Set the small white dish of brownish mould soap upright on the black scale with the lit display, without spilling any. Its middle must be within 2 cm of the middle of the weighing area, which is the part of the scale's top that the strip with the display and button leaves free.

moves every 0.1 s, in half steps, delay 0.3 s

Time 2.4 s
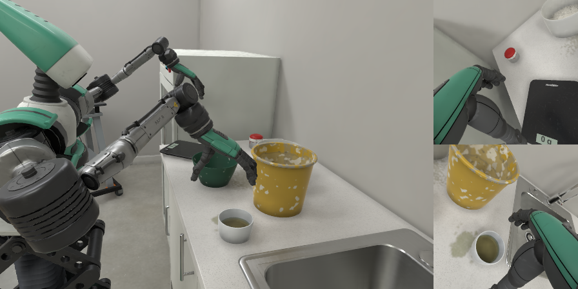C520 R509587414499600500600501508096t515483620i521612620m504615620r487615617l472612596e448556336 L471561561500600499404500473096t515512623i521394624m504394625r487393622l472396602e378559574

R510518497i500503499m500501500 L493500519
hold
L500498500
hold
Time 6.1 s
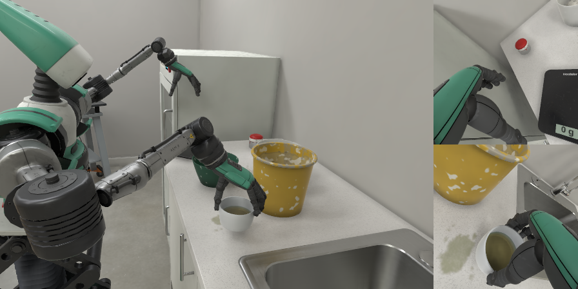C520 R516601414500600500600500502081t516499625i521595626m504596625r487591621l472593608e451559338 L468561572500600500404500473096t515512623i521394624m504394625r487393622l472396602e375559574

R471484517501492498500e495490496
R461474527500490500500
R453462543500486500500
R448454558500482500500
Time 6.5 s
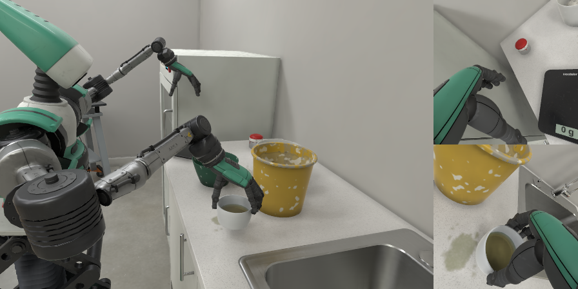C520 R513600416500600500600500505081t516499625i521595626m504596625r487591621l472593608e450558338 L468561572500600500404500473096t515512623i521394624m504394625r487393622l472396602e375559574

R448450571500480500500
R452450583500478500500e538468543
R458456591500476500500e539464552
R463460593499478502500e543466559
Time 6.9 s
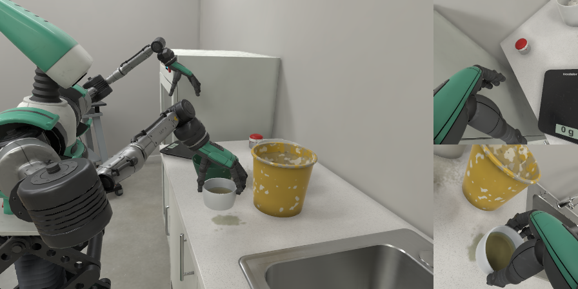C520 R503592426500600500599500515081t516499625i521595626m504596625r487591621l472593608e452556340 L468561572500600500404500473096t515512623i521394624m504394625r487393622l472396602e375559574

R466468596499478502500e543470570
R471468600502478501500e538470573
R475474603502478501500t498515501i499490501r501498500e535474576
R476480604500478500500e531476581
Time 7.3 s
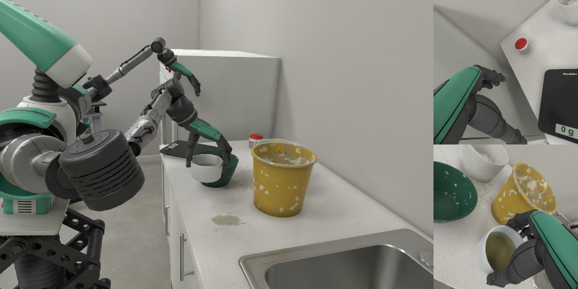C520 R494582448500600499594500534081t516499625i521595626m504596625r487591621l472593608e464547355 L468561572500600500404500473096t515512623i521394624m504394625r487393622l472396602e374559574

R478486605501478498500
R482490606503478499500
R485496605502478501500
R487500605502478501500e510492588
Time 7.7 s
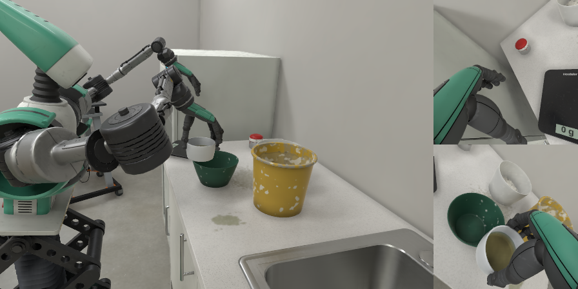C520 R489578471500600499587500549081t515499625i521595626m504596625r488591621l472593608e471541374 L468561572500600500404500473096t515512623i521394624m504394625r487393622l472396602e374559574

R488504606503478499500t500516501i499491501 Le499496502
R488508606501478498500
R489512604501478498500
R492520603503478499500
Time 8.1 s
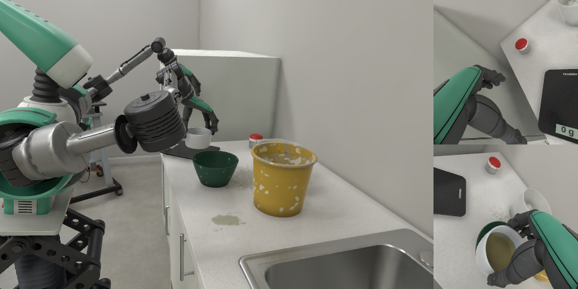C520 R486578494499600500577501563081t514499625i521595626m504596625r488591621l472593608e473540394 L468561572500600500404500473096t515512623i521394624m504394625r487393622l472396602e374559574

R494524602503478499500
R494530602503478499500
R493536599503478499500e476526587
R494542595501480498500e468530584
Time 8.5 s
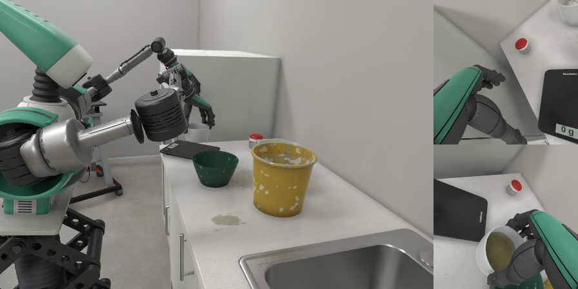C520 R483582517500600499566501575081t515499625i521595626m504596625r488591621l472593608e471544414 L468561572500600500404500473096t515512623i521394624m504394625r487393622l472396602e374559574

R494550589501482498500t501515501e463534580
R494556578503484499500e463536570
R497558558503490499500
R499554540503496499500
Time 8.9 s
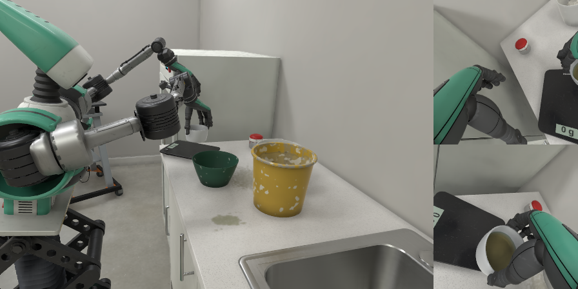C520 R481591538500600499553501585081t515499625i521595626m504596625r488591621l472593608e465550433 L468561572500600500404500473096t515512623i521394624m504394625r487393622l472396602e374559574

R502544520
R502532507
R502520501
R500514500
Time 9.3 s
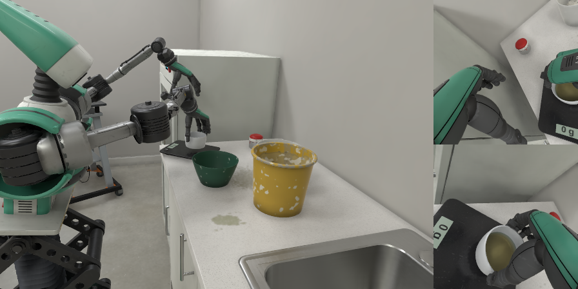C520 R480602548500600500548500587081t516499625i521595626m504596625r488591621l472593608e459557442 L468561572500600500404500473096t515512623i521394624m504394625r487393622l472396602e374559574

R501506498
R501502498
hold
hold
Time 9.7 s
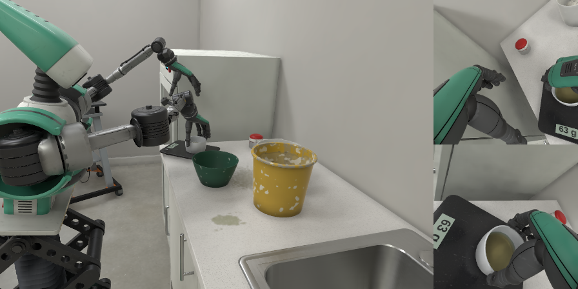C520 R480606549500600500549500587081t516499625i521595626m504596625r488591621l472593608e459559442 L468561572500600500404500473096t515512623i521394624m504394625r487393622l472396602e374559574

Rt500508501i500495501m500497500r500499500
Rt500499500i500499500m500499500r500500501
Ri500501500m500501500r500501500l500501500
Rt500499500i500502500m500502500r500502500l500502499
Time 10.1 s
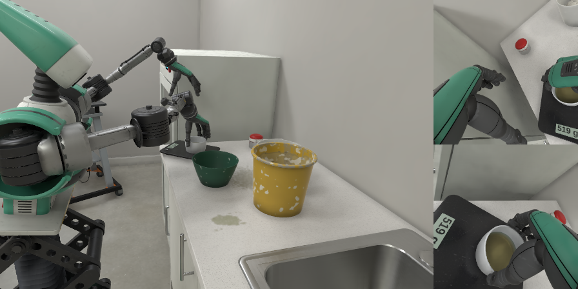C520 R480606548500600501549499587081t516499625i521595626m504596625r488591621l472593608e459559442 L468561572500600500404500473096t515512623i521394624m504394625r487393622l472396602e374559574

Rt500499500i500503500m500503500r500503499l500503499
Rt500498500m500503500r500503500
hold
Ri500501500m500502500r500503500l500503499
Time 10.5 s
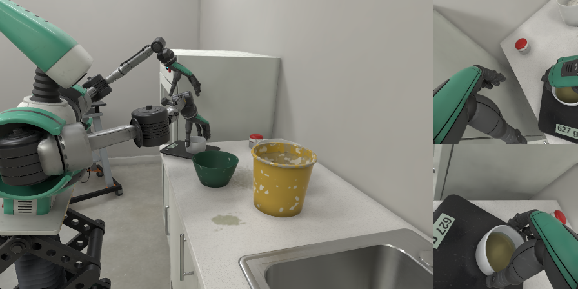C520 R480606548500600500549500587086t516496625i521598625m504598625r488593621l473593608e459559442 L468561572500600500404500473096t515512623i521394624m504394625r487393622l472396602e374559574

R500494500t500496499i500503500m500505500r500508500l500507496
R500482500t500490497i500510497m500510498r500515498l500509495
R498462499t499485494i500514494m500514495r500517496l500512493
R497440497r500512495l500509494
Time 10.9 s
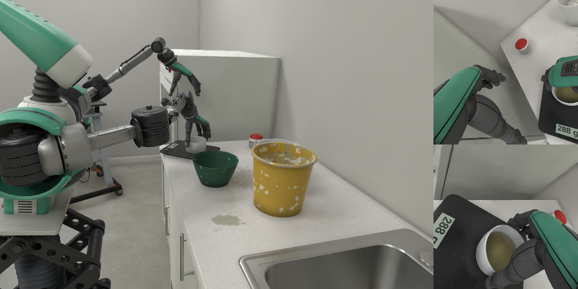C520 R480606548500600500549500587091t516494624i521600625m503601625r487598621l472598606e459559442 L468561572500600500404500473096t515512623i521394624m504394625r487393622l472396602e374559574

R493430491r500506497l500507495
R489428482t500498498e506460483
R487442476e510462476
R487466476
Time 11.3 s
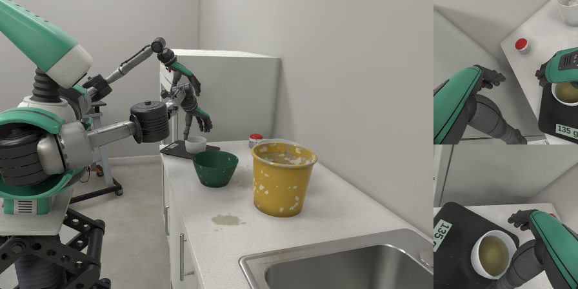C520 R480596548500600500549500587096t515480619i521613620m503614621r487614617l472609599e459556442 L468561572500600500404500473096t515512623i521394624m504394625r487393622l472396602e374559574

R491486482
hold
hold
hold
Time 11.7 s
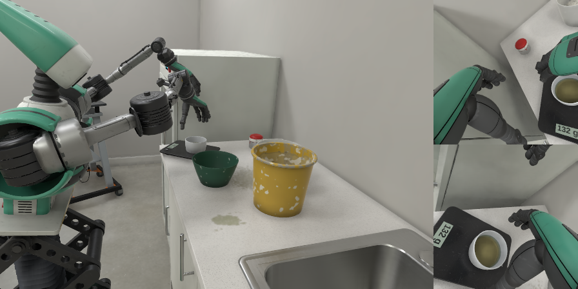C520 R478586543500600500549499587096t515480618i521614619m503615620r487615617l473611598e461548437 L468561572500600500404500473096t515512623i521394624m504394625r487393622l472396602e374559574

hold
hold
hold
hold
